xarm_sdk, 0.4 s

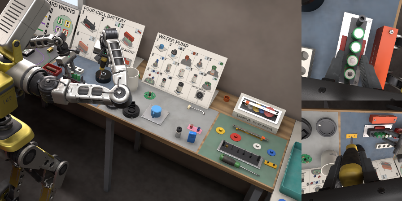R 383 -243 296, 18 29 -94, -37 91 20, 29. L 438 12 67, 3 -34 -94, -100 -8 0, 30. Base. Camera -790 -1109 1381, 67 33 -67, 53 -84 11
right.set_servo_cartesian([382.7, -243.0, 295.7, 167.8, 15.6, -161.2])
right.set_gripper_position(226)
left.set_servo_cartesian([437.9, 12.4, 67.3, -179.8, -20.1, -85.6])
left.set_gripper_position(234)
base.move(0.0, 0.0, 0.0)

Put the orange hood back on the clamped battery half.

right.set_servo_cartesian([382.8, -243.1, 296.3, 167.7, 15.6, -161.2])
right.set_gripper_position(2)
left.set_servo_cartesian([424.7, 6.0, 120.6, -179.7, -20.0, -85.5])
left.set_gripper_position(296)
base.move(-0.1, 0.0, 0.0)
